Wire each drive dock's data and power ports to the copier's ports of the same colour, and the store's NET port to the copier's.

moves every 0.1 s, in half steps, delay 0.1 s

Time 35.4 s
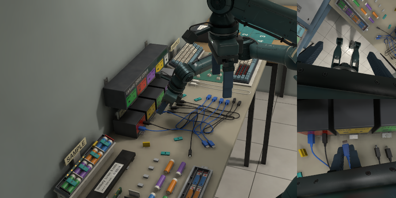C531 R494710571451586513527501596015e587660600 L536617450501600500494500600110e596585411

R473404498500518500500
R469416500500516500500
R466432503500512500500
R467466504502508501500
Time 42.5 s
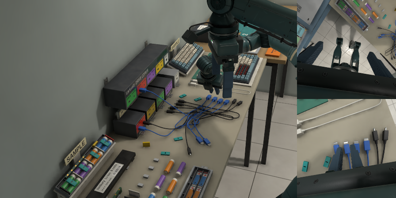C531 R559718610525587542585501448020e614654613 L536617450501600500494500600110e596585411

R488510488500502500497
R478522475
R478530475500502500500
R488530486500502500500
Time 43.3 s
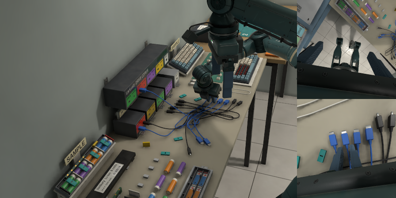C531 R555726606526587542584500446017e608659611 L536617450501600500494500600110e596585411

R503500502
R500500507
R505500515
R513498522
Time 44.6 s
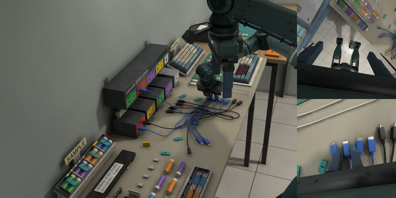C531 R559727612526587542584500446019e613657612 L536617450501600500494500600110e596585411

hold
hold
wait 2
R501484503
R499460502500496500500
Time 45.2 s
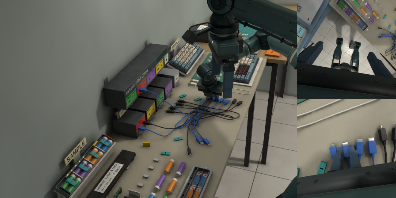C531 R560728612526587541584501446015e614656613 L536617449501600500494500600110e596585411

R494428499500484500500
R488410493500470500500
R464412479500456500500
R439428461501446498500
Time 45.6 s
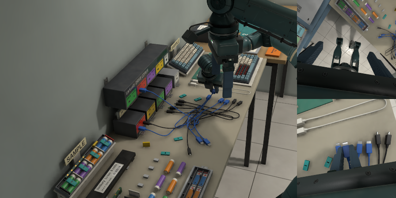C531 R558712612519587545591501459015e617653614 L536617450501600500494500600110e596585411

R420448447501440498500e452504487
R411460442500436500500
R412468441500436500500
R415472443502434501500
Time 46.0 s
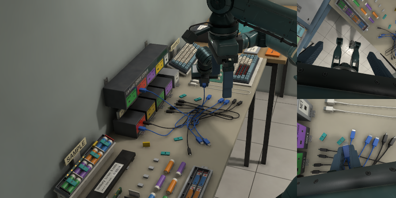C531 R543702602501587549600501497015e609653612 L536617450501600500494500600110e596585411

R415472443501434503500
R417470444499436502500
R416470441500436500500
R413472439500434500500e460492481
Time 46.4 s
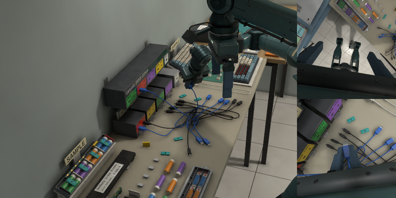C531 R526696590478587545591501542015e600655608 L536617450501600500494500600110e597585411

R412482436500434500500
R416500438499436502500
R442546456499444502500
R470588480499454502500
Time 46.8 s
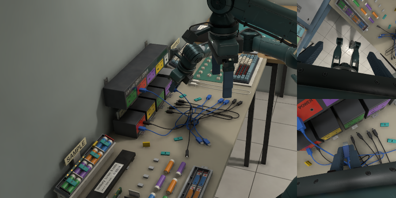C531 R507692578460587530561501579015e591654603 L536617450500600500494500600110e596586412

R475602504500472500500
R461594514500488500500
R449572504
R448548490
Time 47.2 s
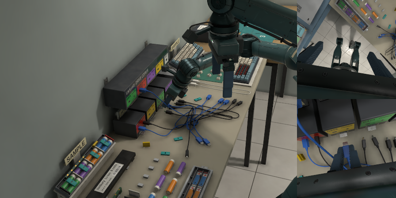C531 R499711576454586520542501591015e590660602 L536617450500600500494500600110e596585411

R464530479
R482520475
R494510483
hold
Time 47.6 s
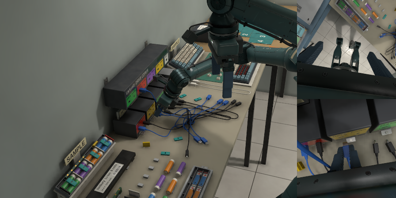C531 R491718573454586520542501591015e584664596 L536617450501600500494500600110e596585411

R500502500
hold
hold
hold
R492500502
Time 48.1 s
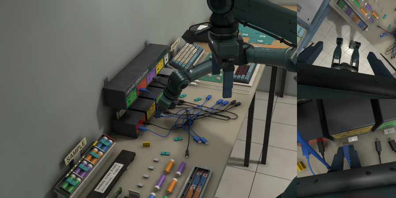C531 R491718572454586520542501591015e583665596 L536617450501600500494500600110e596585411

R485498505502500501500
R481498505
R482498508
R482498508501500503500
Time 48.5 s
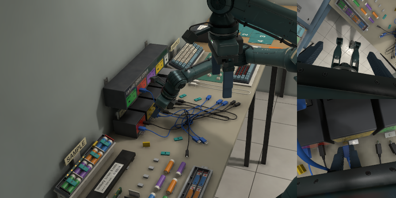C531 R488718573454586521542501591015e582665594 L536617450501600500494500600110e596586411

R484498507
R488496504
hold
hold
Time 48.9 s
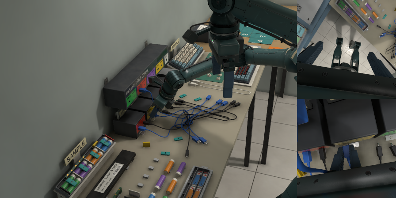C531 R487719574454586521542500591015e581665593 L536617450500600500494500600110e596585411

R484496507503500507500
R478496510e496494495
R479496508502500508500
R480496509
hold
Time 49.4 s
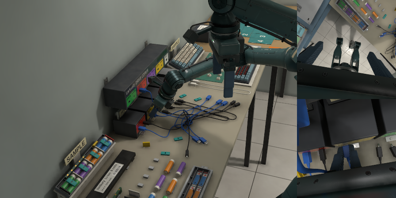C531 R486719574453586521542500591015e580664593 L536617450500600500494500600110e597585411

hold
R496496502500502500500
R503496499499502497500
R504496498
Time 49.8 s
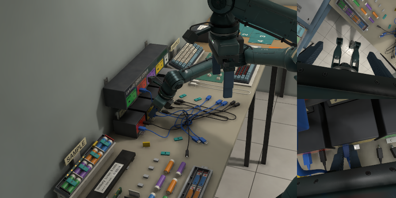C531 R485719574453585521541500591015e580664593 L536617450501600500494500600110e597585411

R504496498498500499500
hold
hold
hold
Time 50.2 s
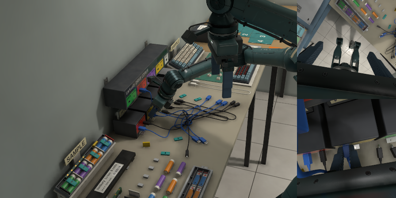C531 R485719574453586521541501591015e580664593 L535617450501600500494500600110e596585411

R504496498501502498510
R504496498501502498509
hold
hold
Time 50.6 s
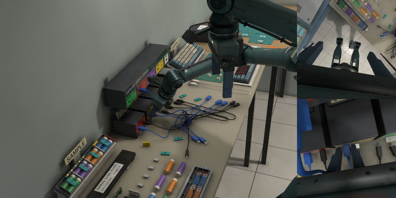C531 R486718574454586521542500591024e580664593 L536617450501600500494500600110e596585411

R500498500
R501488498
R503478499
R503474499
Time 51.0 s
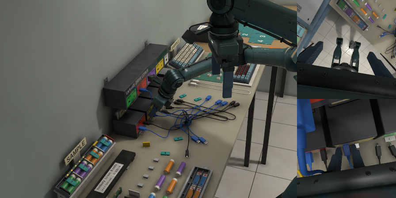C531 R486717574454586521542500591024e580664593 L536617450501600500494500600110e596585411

R507478497
R518486490500498500500
R534488483
R548474478500496500500
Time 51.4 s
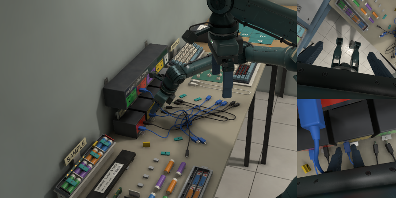C531 R489713573453586521541501591024e581662594 L536617450501600500494500600110e596585411

R553454478500494500496
R535428484500492500500
R516410493500492500500e507464511
R506406513498492499500
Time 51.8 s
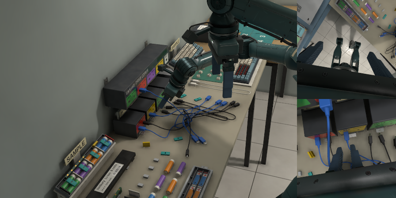C531 R497701569452586519537501593020e587659599 L536617450501600500494500600110e596585411

R512420535499492497500
R519456562501490498500
R525496580500490500500
R525538580500490500500
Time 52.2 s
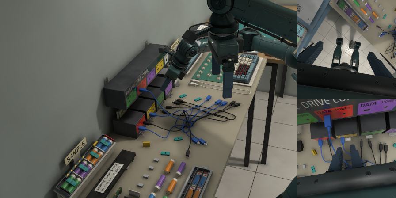C531 R500688578452586515531500595020e591653603 L536617450501600501494500600110e596585411

R519564570500492500500
R517580557500492500500
R516584551500494500500
R515584546500494500500
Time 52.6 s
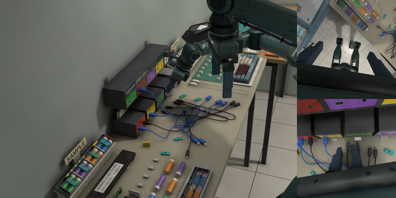C531 R505704593451586512525501597020e604655610 L536617450501600500494500600110e596585411

R512576538
R508558526500498500500
R504538512500498500500
R502522504
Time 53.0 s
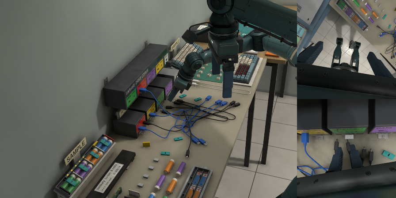C531 R507716599450586511523501597020e607657610 L536617450501600500494500600110e597585411

hold
hold
hold
hold
R490514501500504500500
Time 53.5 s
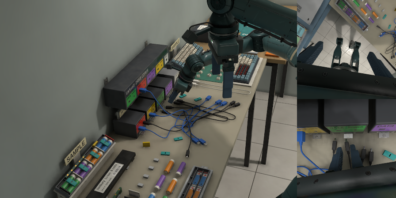C531 R507717599450586511522501597020e607658610 L536617450501600500494500600110e597585411

R482530503500506500500
R485536502
R493532503500502500500
R499528502500502500500e495502497
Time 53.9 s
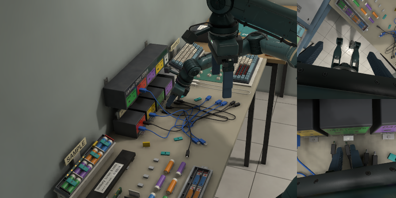C531 R504723599451586512525501597020e604660609 L536617450501600500494500600110e597585411

R499524502
R500514500
hold
hold
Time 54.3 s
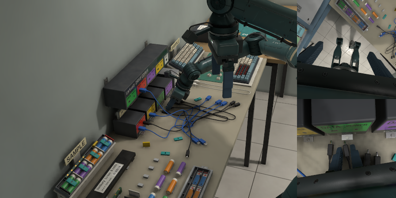C531 R504727600451586513526501597020e603661608 L536617450501600500494500600110e597585411

R500500500500500500480
hold
hold
hold
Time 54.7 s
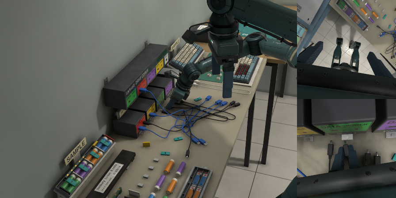C531 R504727600451586513526501597011e603661608 L536617450501600500494500600110e597585411

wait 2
R500480500
R498458499
R499432495500502500500
R499418486500504500500
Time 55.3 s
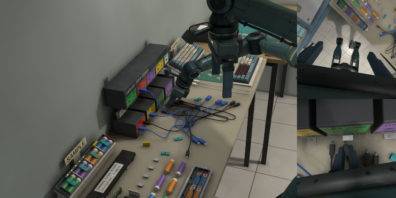C531 R504723599451586512526501597011e603659609 L536617450501600500494500600110e596585411

R501410468500506500500
R503410453500506500500
R501414444500506500500
R501416440500508500500
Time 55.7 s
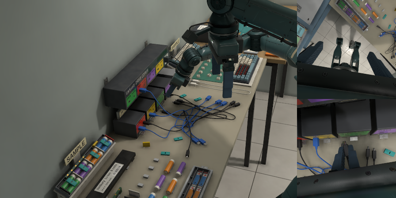C531 R504705593451586514529501596011e603656609 L536617450501600500494500600110e597585411

R502432434501508498500e467486485
R501454428500508500500e462488482
R501516452500510500500
R501572479500510500500
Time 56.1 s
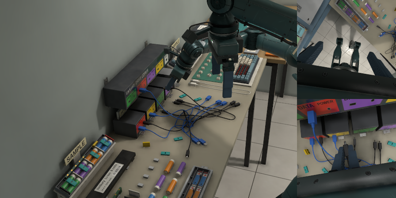C531 R505691580452586517534501594011e597653606 L536617450500600500494500600110e596584411

R496600500498508499500
R489600507498506499500
R471582513500504500500
R455560520
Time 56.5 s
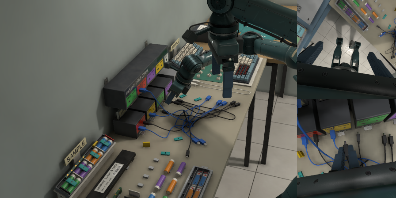C531 R504708578454587520540501591011e594659605 L536617450501600500494500600110e596585411

R458540519500502500500
R471528513
R487512506
R496504502
